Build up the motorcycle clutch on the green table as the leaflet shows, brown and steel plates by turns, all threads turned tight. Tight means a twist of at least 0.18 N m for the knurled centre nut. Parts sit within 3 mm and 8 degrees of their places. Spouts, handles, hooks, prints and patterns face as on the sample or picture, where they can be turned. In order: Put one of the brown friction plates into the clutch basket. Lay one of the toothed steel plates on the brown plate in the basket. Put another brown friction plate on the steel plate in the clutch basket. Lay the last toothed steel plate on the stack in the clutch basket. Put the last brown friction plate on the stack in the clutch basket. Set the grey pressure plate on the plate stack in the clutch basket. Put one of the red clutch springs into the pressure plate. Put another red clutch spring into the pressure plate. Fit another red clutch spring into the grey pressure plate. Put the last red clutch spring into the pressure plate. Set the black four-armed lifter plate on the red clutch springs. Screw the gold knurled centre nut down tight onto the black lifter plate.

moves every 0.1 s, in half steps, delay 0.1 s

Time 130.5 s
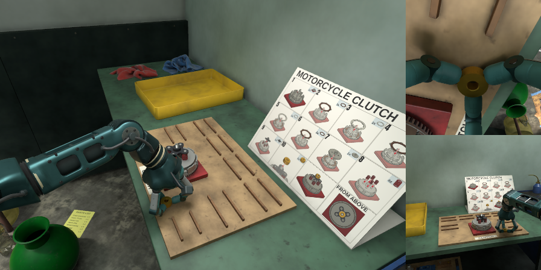C533 R477626366500600500403500475024t500478635i517510636m483510635e412566316

R503418530500480500500m504497498
R505412539500476500500t500503499i495497497m505497497
R508416558500474500500i494497497m506497497
R509430575500474500500t500503498
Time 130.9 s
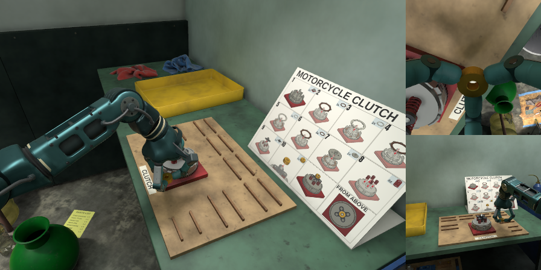C533 R478608375501600500409501460024t500478636i517510636m483510635e416564321

R510456589499474502500
R512480596499474502500
R513494594502476501500
R511500584503480500500
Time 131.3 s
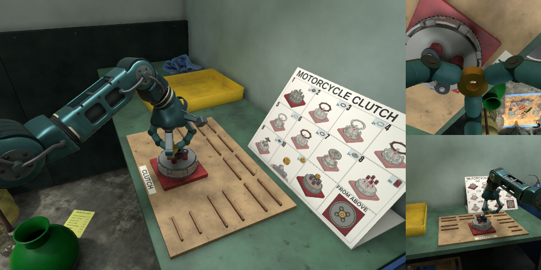C533 R481602394500600499418500443024t500478635i517510636m483510636e425557334

R506510556503488500500
R503518527500494500500
R500514506
R500504500t500501500i496498498m503498499
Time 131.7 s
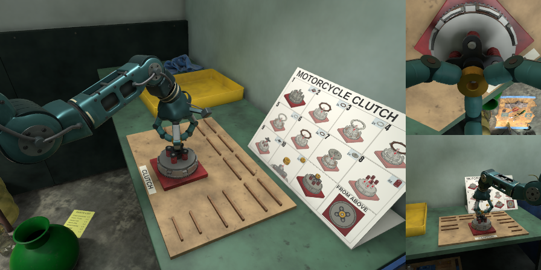C533 R482605402500600499422499438024t500478635i517510636m483510636e427554340

hold
R500500500501500498500m503498498
Rt500502499
hold
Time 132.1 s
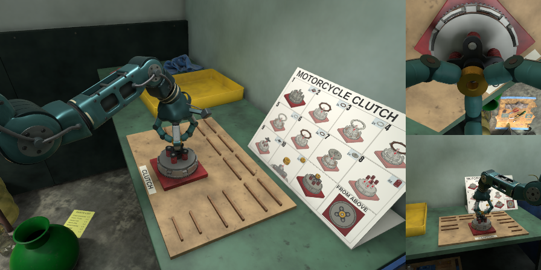C533 R482605402500600500422500438024t500478636i517510636m483510636e427554339

R500500500
R498506499
R498510499
R498512499
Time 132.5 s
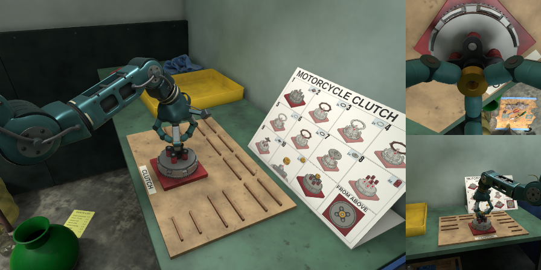C533 R481606402500600500422500438024t500478636i517510636m483510636e427555339

R500510500
hold
Rm503497498
Rt500503499i495497497m504497498
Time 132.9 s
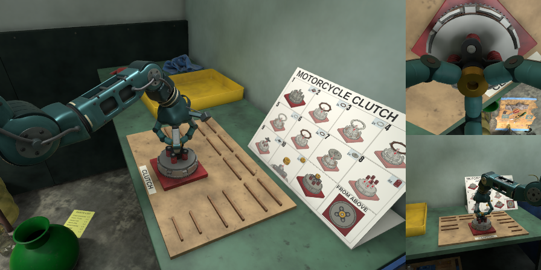C533 R481607402500600500421500438024t500478635i517510636m483510636e427555339

hold
R500502500500504500500m505497497
R502502501500524500500i494496496m505496497
R502502501500548500500m505496497
R502502501499578502500i495497497m504497497
R502502501499602502500t500503498i494497497m505496497
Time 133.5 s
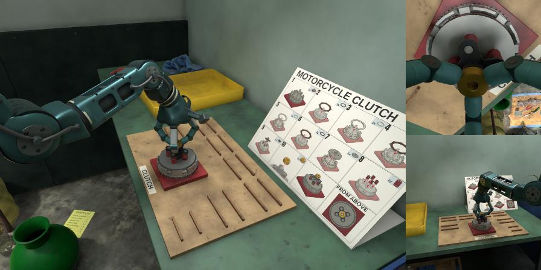C533 R481607402500600500409500459024t500478635i517510635m483510635e427553342

R502502501500612500500m505496497
R500502500501614498500m505496497
R500500500504614498500t500503499m505496497
R500500500508614497500
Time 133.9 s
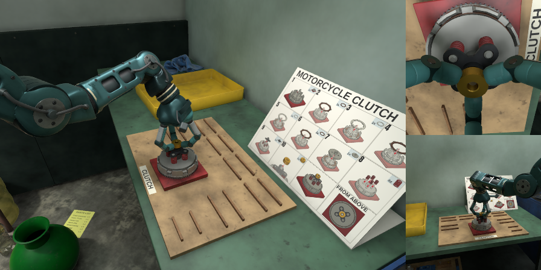C533 R481607402500600501408500538024t500478635i517510635m483510635e431544354

R500500500512614495500
R500500500517614496500
R500500500520614499500
R500498500521614503500
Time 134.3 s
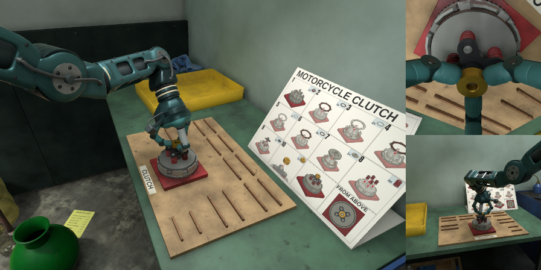C533 R482607402507599509467494594024t500479635i517510635m483510636e437533360

R501498498522612506500
R501498498519610509500m507495495
R500498500518612513500
R500500500517612515500
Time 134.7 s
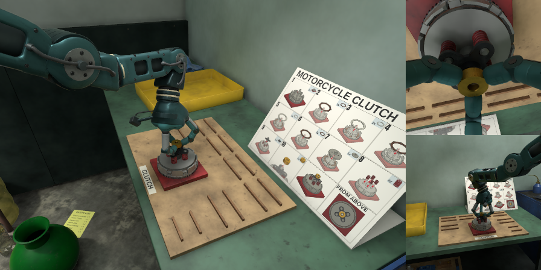C533 R482607402513598515547481586024t500479634i517510636m483510637e444529359

R500500500513610519500
R500500500508612521500
R499500502504614522500
R499502502500614521500
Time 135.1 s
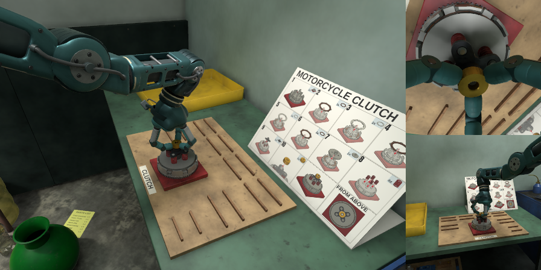C533 R482607402511599511597487522024t500479635i517510637m483510636e448531353

R499502502498612520500t500502500i493497495m506496497
R499502502495614517500
R499502502494614513500
R499502502495614509500
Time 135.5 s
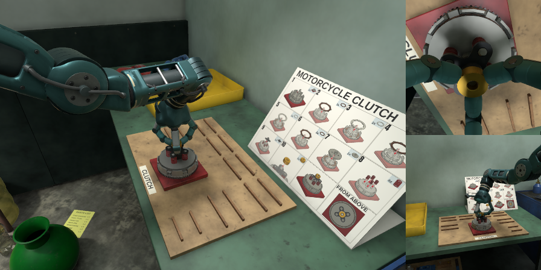C533 R482607402503600502582499443024t500478636i517510636m483510636e446540346

R499502502499614504500
R499502502499614502500
R499502502500614500500t500503498i494497497m506496496
R499502502500610497500i494497497m506496496
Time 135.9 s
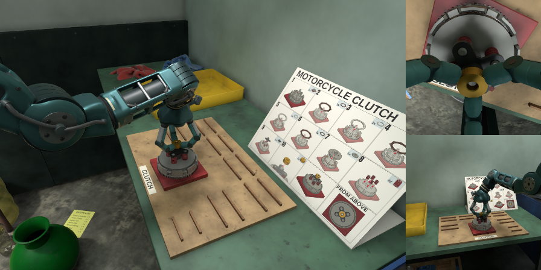C533 R482607401499600499513500401024t500478636i517510635m483510636e435551338

R500502503500590497500i494497497m506496496
R500502503500566497500i494497497
R500502503500536497500i494497497m505496497
Rm505496497
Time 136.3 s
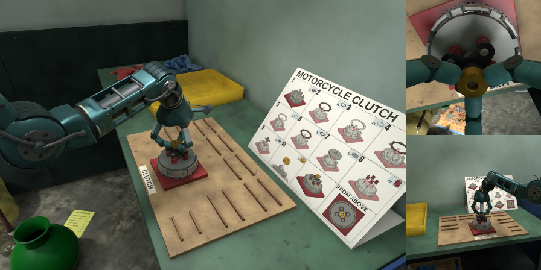C533 R481607402499600501455500411024t500478636i517510636m483510635e429555337

hold
hold
R500500503498498499500t500502499i497499498m503498498
R500500503498494499500t500501500i499500500m501500500
Rt500499500i501500500m499500500
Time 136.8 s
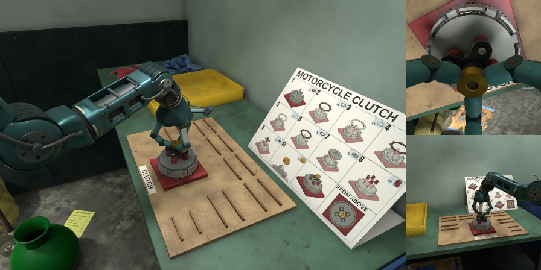C533 R481607402500600501454501411024t500478636i517510636m483510636e429555337

R502500501498490499500t500498500i501501500m498501500
R502500501498472499500t500497500i501501500m498501500
R502500501498450499500t500497500i502501500m497502500
R503502500499422502500i502501500
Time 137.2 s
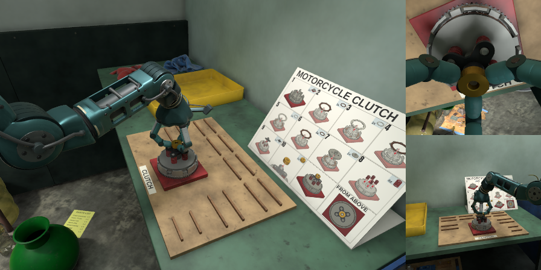C533 R481607402500600500467500405029t500476636i519511636m481511636e431554337

R501502498499398502500i502501500
R503500500500388500500
R502498501501386498500i501501500m498501500
R502498501504388495500
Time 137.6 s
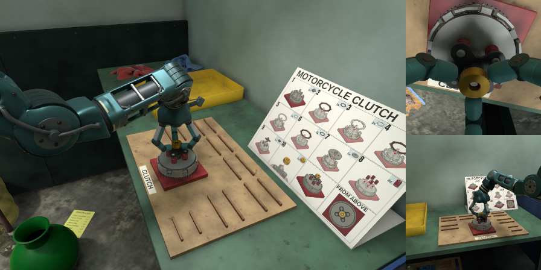C533 R482608402500600499539499408033t500474636i521512636m479512636e441546342

R500498500507388492500
R500498500508388488500
R502498501506386484500i501500500
R499498502503386481500t500500501m500500501
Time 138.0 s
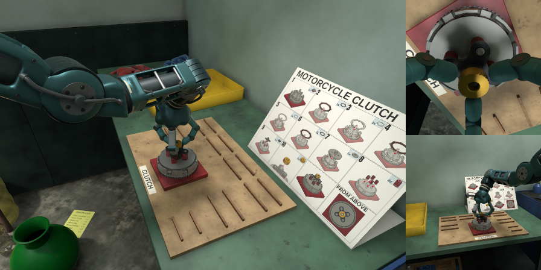C533 R482607402506600506594497467035t500474636i522513636m478513636e448535349

R499496502502388480500
R499498502500390479500
R499498502494390479500
R499498502490388481500
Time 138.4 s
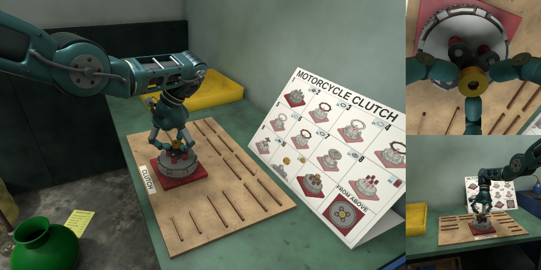C533 R482607402512598515587482546035t500474637i523513636m478513637e446531356

R499498502486388482500
R500502500483390485500
R500502500481390488500
R499500502478388491500
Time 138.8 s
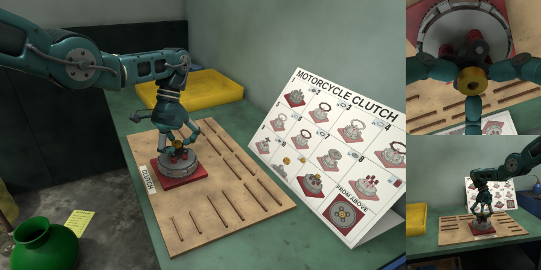C533 R482607402511598515524483596035t500474637i523513636m478513637e441531360

R499500502477388496500
R500502500479388500500
R500502500482388503500
R498502499486388504500
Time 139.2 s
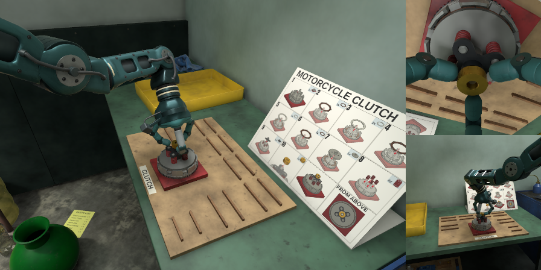C533 R482607402504600506444497583035t500474637i523513636m478513637e434537358

R498500499490388502500
R498500496494386500500
R498502496497386500500
R500502497497388500500
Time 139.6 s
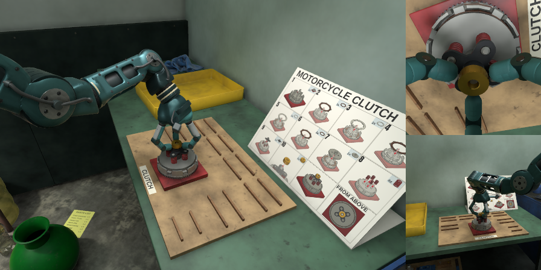C533 R481607402500600500401500515035t500474637i523513636m478513637e428549347

R501500498500390500500
R503500500501410498500
R503500500501434498500
R500500500500464500500
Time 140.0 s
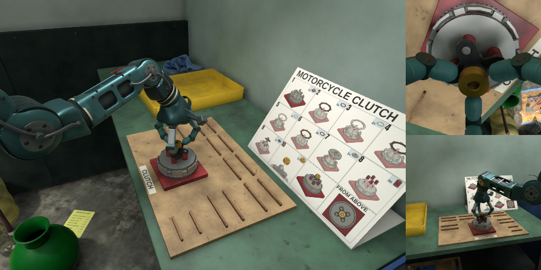C533 R482607402500600500418500443035t500474637i523513636m478513637e427554340

hold
hold
hold
Rt500506500i495497501m505497500
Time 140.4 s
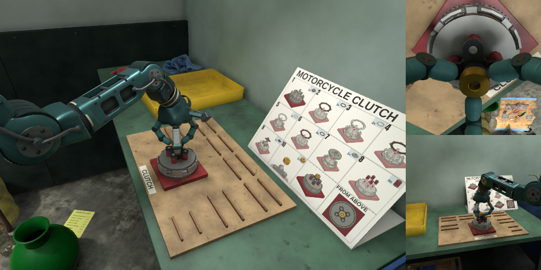C533 R482607402500600500421500438035t500474637i523513636m478513637e427554339

Rt500511500i491495501m510494500
Rt500511500i490494500m510494500
Rt500499499i498499498m501499498
Rt500500496i496498495m503498495
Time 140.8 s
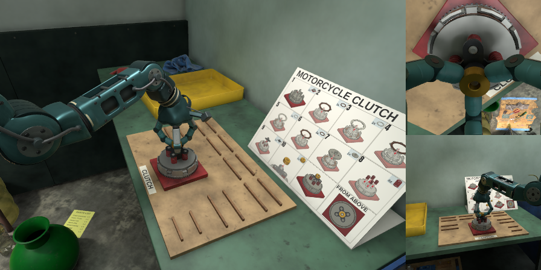C533 R482607402500600500421500438024t500480638i518511639m483510638e427554339

Rt500503495i494496493m506497493
R500500500500512500500m505497496
R500498500500534500500i495497496
R498498499500564500500t500503498
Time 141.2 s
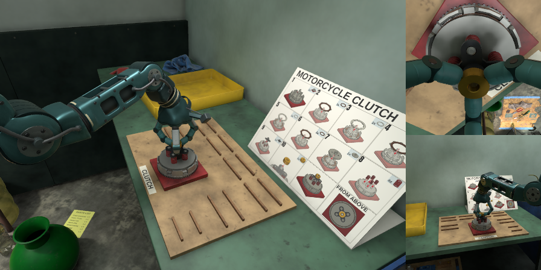C533 R482608402500600500415500447024t500479635i518510636m483510635e427554340

R498498499500592500500
R498498499500608500500i496497497
R500498500500614500500
R500498500501614498500
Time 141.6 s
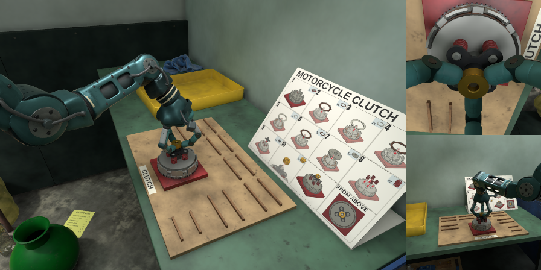C533 R482608402499600500402499518024t500479635i518510635m483510635e429548349

R498496499505614497500
R498496499511614496500
R500496500514614496500
R498496499518614497500
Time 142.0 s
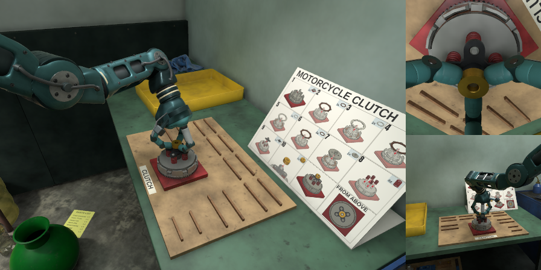C533 R482608402504600506448497585024t500479635i518510635m483510636e435536359

R498494499520614499500
R500494500521614503500
R500496500522612506500
R500496500520612510500
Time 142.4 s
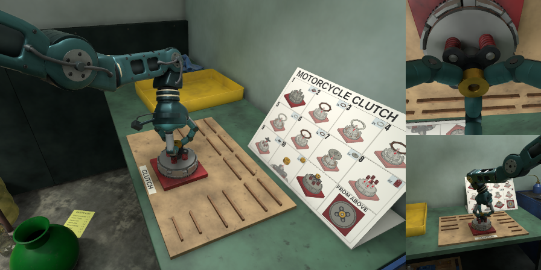C533 R482608402512598514528483594024t500480635i518510636m482510637e441531359

R500494500517612515500i496496497m505496495
R500496500514610518500
R502496501510612519500
R500496500506612521500
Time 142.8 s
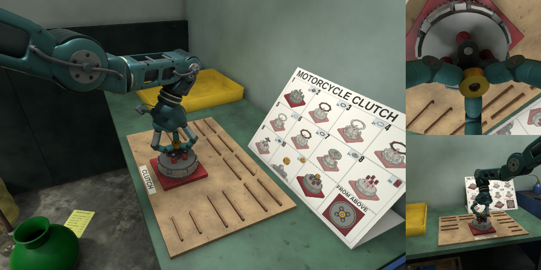C533 R482608402512598513589483541024t500480635i518510636m483510636e447530355

R499496502503612521500
R499498502500614521500
R500498500497614519500t500503499i495496496m504496497
R500498500495612514500i496496496m504496497
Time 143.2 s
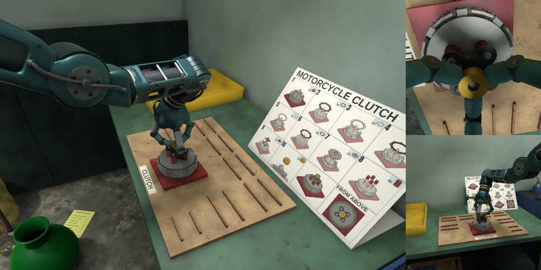C533 R482608402505600505592497461024t500479635i518510636m483510635e447536348

R500500500495612512500i496496496m504496497
R500500500498614509500i496496497m504496497
R500498500499616504500i497496497m504496497
R500498500499614502500i497496497m504496497
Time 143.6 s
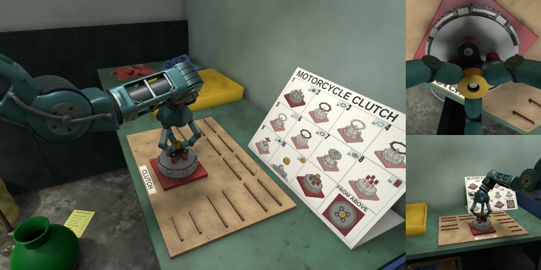C533 R482608402500600500533500405024t500479636i517510635m483510635e439548340

R500500500500614500500i497496497m504496497
R500498500501600498500i497496498m504496497
R499498502501578498500i497496498m504496497
R499498502500550500500i497496498m504496497
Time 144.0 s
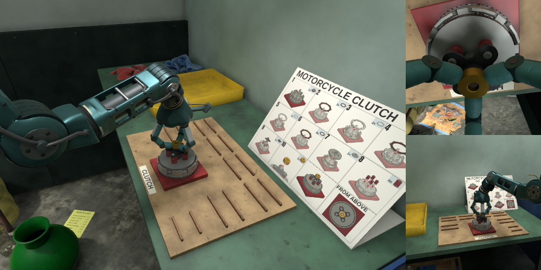C533 R482608402500600500458500409024t500479636i518510636m483510635e430554337

R500498500500524500500i496496497m504496497
Ri496496497m504496497
Ri496496497m504496497
Ri497496497m504496497
R500498500500498500500t500502499i498498499m502498499
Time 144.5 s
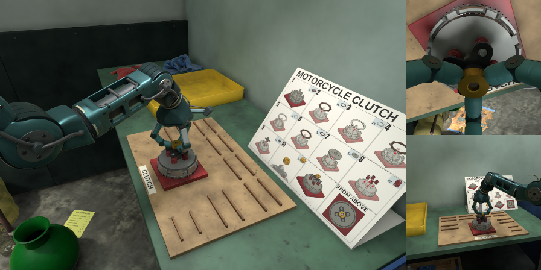C533 R482608402500600500453500412024t500479636i518510635m483510635e429555337

R500498500500496500500t500501500i499500500m501500500
R500498500500494500500t500499500i501500500m499500500
R500500500500494500500t500498500i501501500m499501500
R500500500502484501500t500497499i502501499m498501499
